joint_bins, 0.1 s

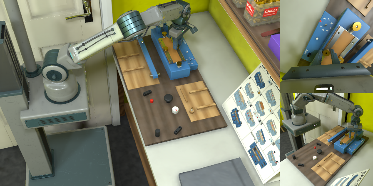R joints 11 54 50 78 -43 67 -89, 642 176 107, 0 0 -100, -74 -68 0, 28. Torso joints 468. Camera 217 -1179 1383, 11 64 -76, 98 -17 0

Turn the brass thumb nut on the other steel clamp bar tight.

130 130 133 128 125 130 101 65 128
